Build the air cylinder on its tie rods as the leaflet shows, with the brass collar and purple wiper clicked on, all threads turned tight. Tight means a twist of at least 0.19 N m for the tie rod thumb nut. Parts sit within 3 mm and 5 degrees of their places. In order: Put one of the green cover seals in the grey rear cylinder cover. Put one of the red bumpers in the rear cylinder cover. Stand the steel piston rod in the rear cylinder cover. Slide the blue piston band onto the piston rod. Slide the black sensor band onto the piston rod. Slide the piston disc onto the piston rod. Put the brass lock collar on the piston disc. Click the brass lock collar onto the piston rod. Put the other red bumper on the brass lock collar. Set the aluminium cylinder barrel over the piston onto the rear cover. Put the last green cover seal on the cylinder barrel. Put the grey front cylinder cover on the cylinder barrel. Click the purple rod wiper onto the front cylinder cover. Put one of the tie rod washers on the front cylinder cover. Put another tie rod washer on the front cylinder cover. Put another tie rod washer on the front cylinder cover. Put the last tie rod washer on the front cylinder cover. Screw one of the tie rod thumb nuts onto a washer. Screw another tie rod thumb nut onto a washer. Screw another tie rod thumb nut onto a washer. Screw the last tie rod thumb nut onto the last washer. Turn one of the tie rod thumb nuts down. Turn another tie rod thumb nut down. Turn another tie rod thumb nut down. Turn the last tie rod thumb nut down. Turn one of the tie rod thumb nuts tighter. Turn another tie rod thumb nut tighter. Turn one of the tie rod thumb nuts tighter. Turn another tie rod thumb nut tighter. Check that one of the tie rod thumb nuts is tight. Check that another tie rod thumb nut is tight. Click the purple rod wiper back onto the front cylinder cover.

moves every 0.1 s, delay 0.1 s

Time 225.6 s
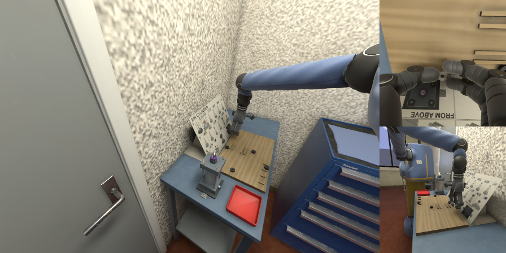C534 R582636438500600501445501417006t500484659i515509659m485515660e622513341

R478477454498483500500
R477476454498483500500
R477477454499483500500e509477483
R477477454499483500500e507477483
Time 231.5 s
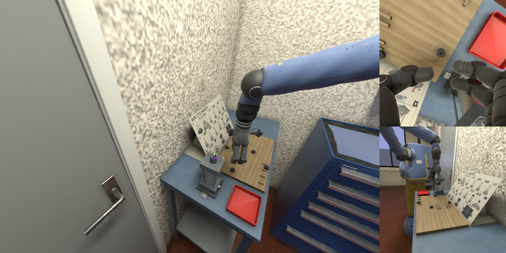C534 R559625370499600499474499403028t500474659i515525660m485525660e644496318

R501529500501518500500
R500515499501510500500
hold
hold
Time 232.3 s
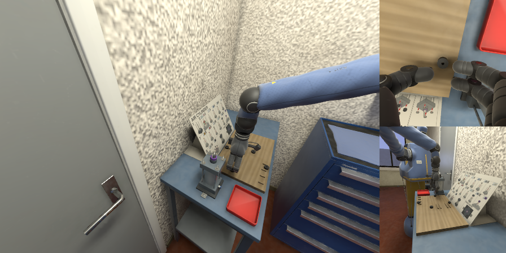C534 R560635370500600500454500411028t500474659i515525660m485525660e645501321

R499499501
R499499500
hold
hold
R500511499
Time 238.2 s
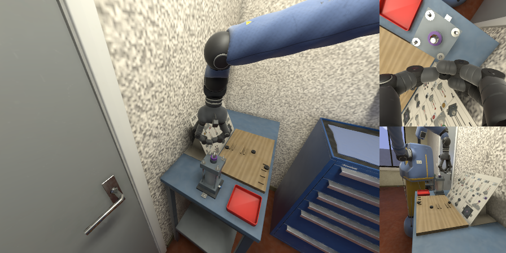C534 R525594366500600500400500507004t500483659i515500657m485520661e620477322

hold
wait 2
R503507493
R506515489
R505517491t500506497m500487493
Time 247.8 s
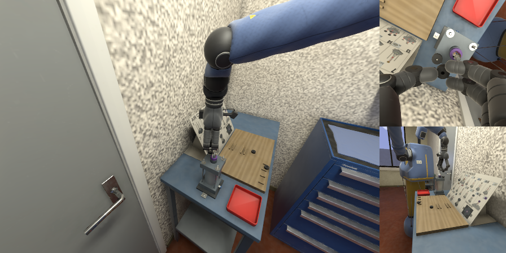C534 R522592357501600501487501401011t500481659i515513660m485516661e617470319

R483509479499496501500
R491508489
Rt500506497i500497499m500492496
Rt500505497i500498499m500493496
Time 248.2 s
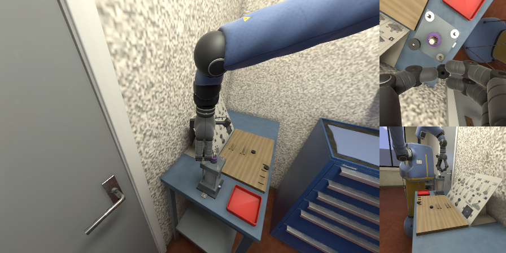C534 R516595349501600501492501400011t500481659i515513660m485516661e615471321

hold
hold
hold
R503508503
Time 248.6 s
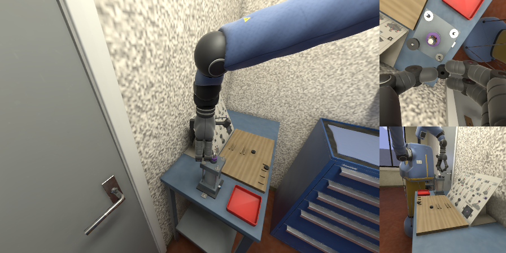C534 R516594349500600500492500400011t500481659i515513660m485516660e615471321

R507516507
R505517506
R501513502
R499509499
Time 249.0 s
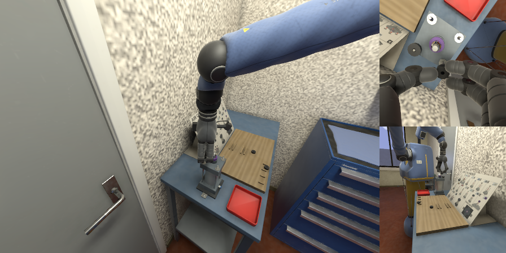C534 R518601351500600500492500400011t500481659i515513660m485516660e616476324

R498505498
R498502498t500506497m500493496
Ri500499500
hold
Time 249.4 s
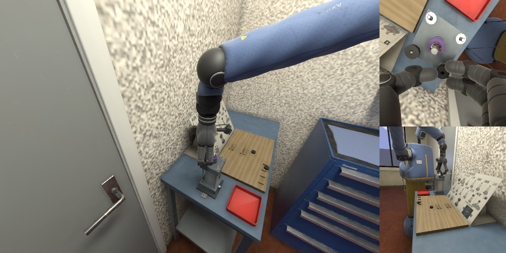C534 R518603351500600500492500400011t500481659i515513659m485516660e616477325

hold
R499503499t500509495i500496498m500490495
R499507499t500514492i500492496m500486492
R499507500t500516491i500491496m500485492
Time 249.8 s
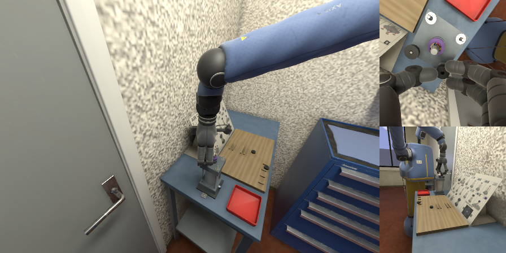C534 R519603351500600500492500400011t500481659i515513660m485516660e616477325

R499504500t500512493i500493497m500489494
R498501499t500504498i500497498m500496498
Rt500499500i500500499m500501500
Rt500497500i500502500m500502500
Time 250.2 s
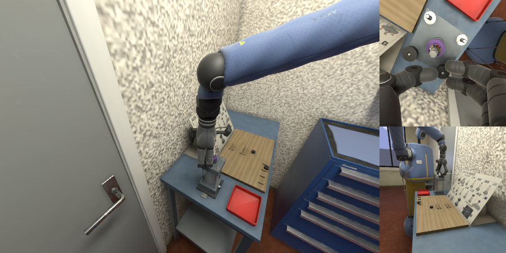C534 R519605351500600500492500400011t500481659i515513660m485516660e616479326

Rt500496500i500504500m500504500
Rt500495500i500505500m500505500
Ri500508500m500505500
hold
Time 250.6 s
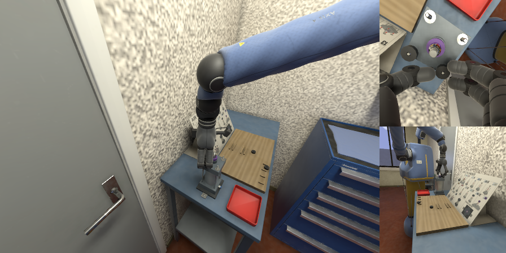C534 R518606351500600500492500400020t500476659i515517660m485520660e616479326

Rt500500499
hold
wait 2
R500486500500498500500e502492492
R503473500500495500500t500498500i500502500m500502500e506484484
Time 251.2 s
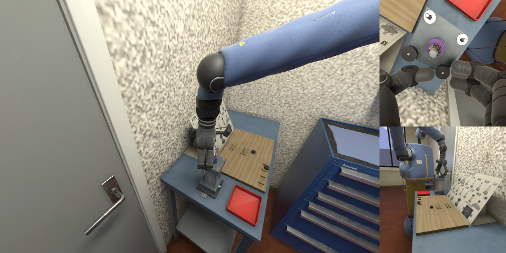C534 R518606351500600500492500400025t500476658i515522660m485523660e616479326

R515467503500491500500e516484477
R529470506500488499500e526488473
R542482511500486500500e534496473
R548495513499485500500
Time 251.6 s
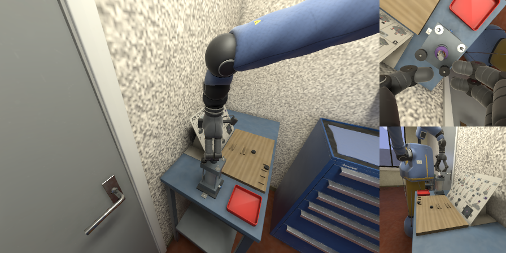C534 R525594353500600500504500400028t500474658i515524660m485524660e623472317

R549506513499485499500
R548512513500485499500
R546515512501486499500e530513485
R546517511501486499500e528513485
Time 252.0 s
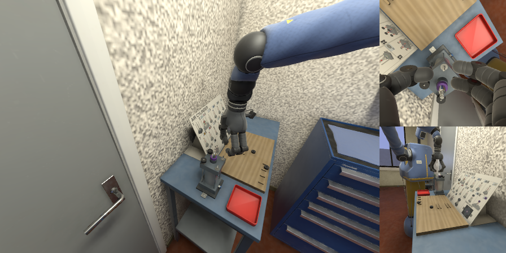C534 R549596359499600499529500404028t500474658i515524660m485524660e640476307

R545518511501485499500e526514487
R545520512500485499500e525517489
R545522512500486499500e524518490
R544524511501486499500e523519490
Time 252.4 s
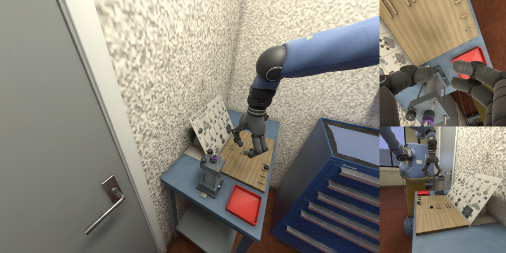C534 R566604364499600499546500411028t500474658i515524660m485524660e649481303

R543525510501485499500e522519491
R542526511501485499500e520519492
R541527511501485499500e520522493
R540529511501486499500e525535495
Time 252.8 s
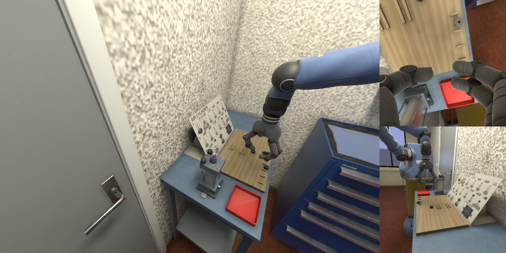C534 R587617369499600500567500425028t500474658i515524660m485524660e660491298

R538531510500486499500e524537497
R535532509500486499500
R525528507501488499500e515528499
R514522503501492499500e514530500
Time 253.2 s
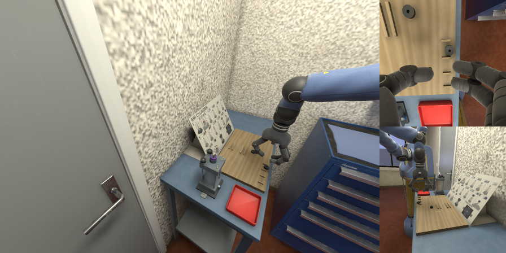C534 R602629373500600499579500439028t500474658i515524660m485524660e666501297

R506512501501496499500e509522501
R501503500
hold
hold
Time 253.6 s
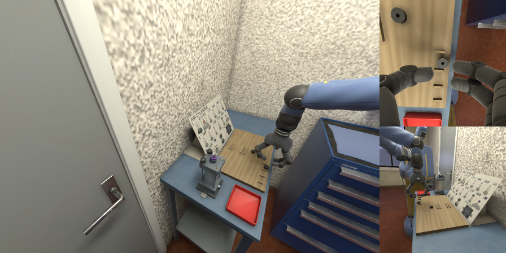C534 R606635374500600500584500445028t500474658i515524660m485525660e670509297

hold
hold
R499507500
R499514501
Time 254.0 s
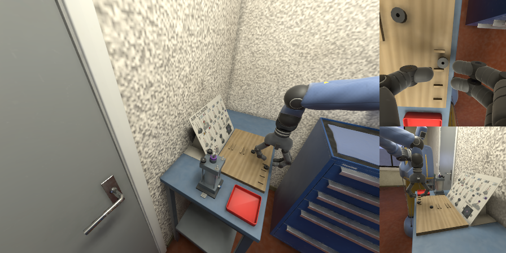C534 R606635374500600500584500445028t500474658i515524660m485525660e670509297

R499519501
R499519500
R499515499
R499508499
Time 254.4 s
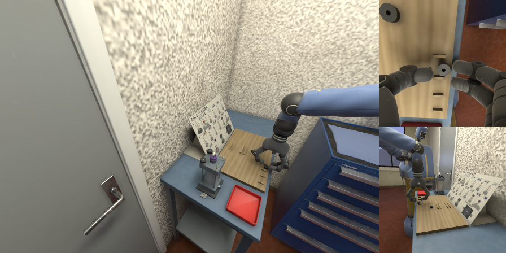C534 R606645375500600499584499445028t500474658i515524660m485525660e670514300

R499502499
hold
hold
Rt500505500i500496500m500496500
Rt500506500i500495500m500495500
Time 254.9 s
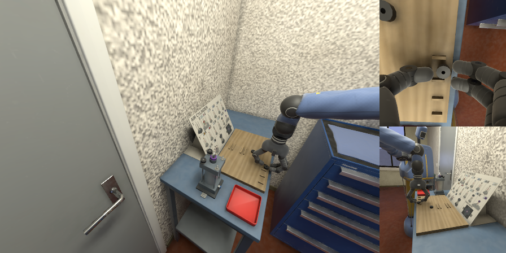C534 R606645375500600500584500445028t500474658i515524660m485525660e670515300

Ri500495500m500495500
Rt500503500i500495500m500495500
Rt500502500i500495500m500495500
Rt500503500i500495500m500495500
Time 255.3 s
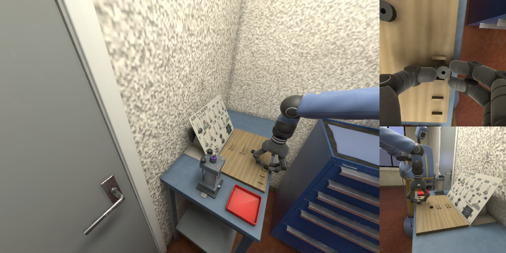C534 R606645375500600500584500445017t500480658i515519660m485519660e670515300

Rt500499500i500495500m500498500
Ri500495500m500500499
Ri500495500
Ri500495500
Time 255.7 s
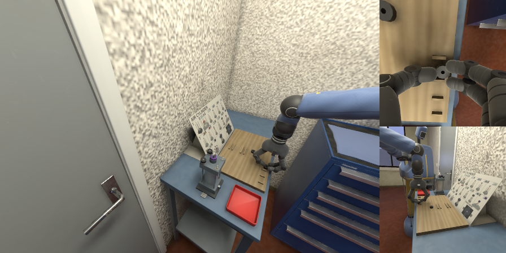C534 R606645375500600500584500445013t500479659i515512660m485517660e670515300

Ri500495500
Rt500504499i500499499m500497499
Rt500504500i500498500m500497500
Rt500502500i500499500m500499500
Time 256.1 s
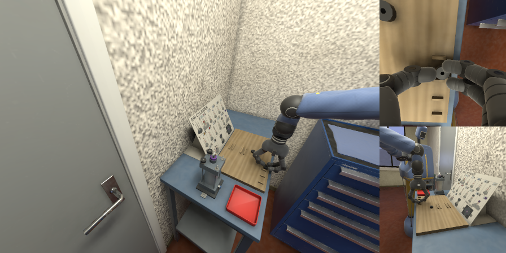C534 R606645375500600500584500445011t500479659i515508660m485517660e670515300

Rt500504498i500496498m500497498
Rt500507496i500494497m500495497
Rm500494497
Rt500506497i500496498m500495498
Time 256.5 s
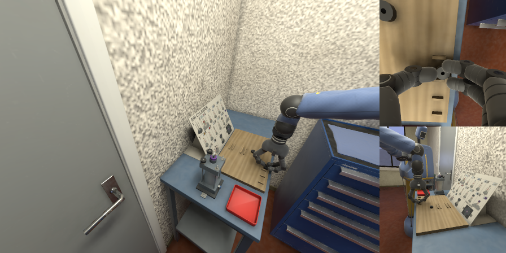C534 R606645375500600500584500445010t500480659i515507660m485518660e670514300

Ri500497498
hold
hold
R499495500
R498489499500501500500
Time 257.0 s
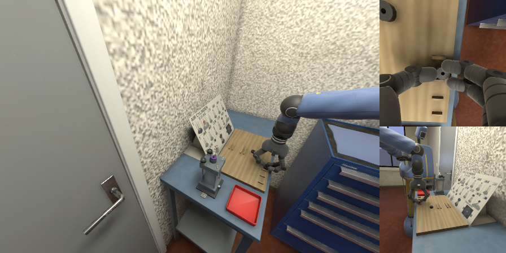C534 R606645375500600500584500445010t500480659i515507660m485518660e670514300

R491479496500507500500e499491497
R482471492500514500500e496486498
R470467488500522500500m500494497e493485501
R463468485500528500500t500507496e492488504
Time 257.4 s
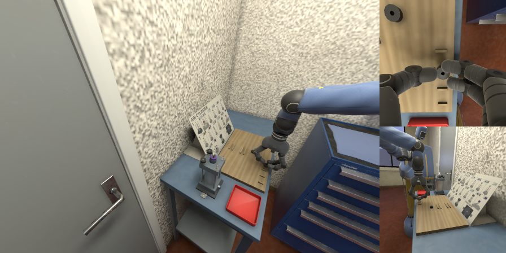C534 R601636373500600500575500434010t500480659i515507660m485518660e668509299

R460470484500530500500i500496498m500493497e490488507
R459471483500531500500t500508495m500493496e488487508
R458471483499531501500t500509495i500494497m500492496e487487509
R459471483499531501500e486487509
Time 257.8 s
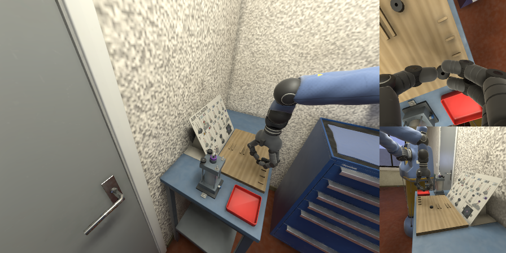C534 R587625367501600501544501410010t500480659i515507660m485518660e665504301

R458471483499531501500e480476508
R458472483499530500500e475468507
R457471483499530500500e476472508
R457472483500531501500e480481508
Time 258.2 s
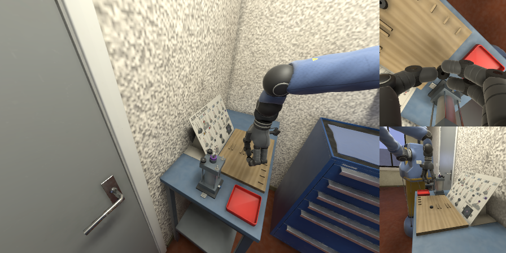C534 R568612359501600500495500400009t500480659i515507660m485518660e653490305

R458474483500531501500e481485509
R458474483499531501500e479486510
R456475482499530501500e477486511
R455476482500530501500i500495498e476486511
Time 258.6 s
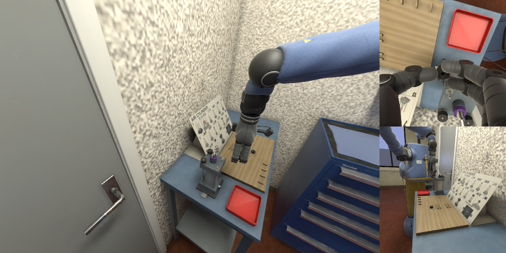C534 R553602353501600501456501410009t500480659i515507660m485518660e646484309

R456478482500530501500e475487511
R458482483499529501500e475490513
R466492486499524501500e480497513
R476501491499517501500
